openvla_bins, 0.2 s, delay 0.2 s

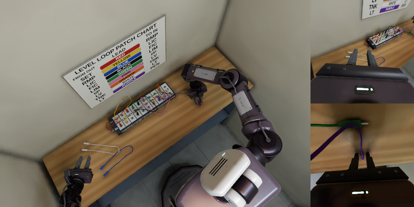R 271 -10 1397, 26 68 68, 88 -46 13, 22. L -336 266 1078, 3 -58 81, 100 -3 -5, 29. Base. Camera 1319, -5 -37 -93

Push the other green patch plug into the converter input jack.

128 128 128 128 129 128 0 128 128 128 128 128 128 66 128 128 128
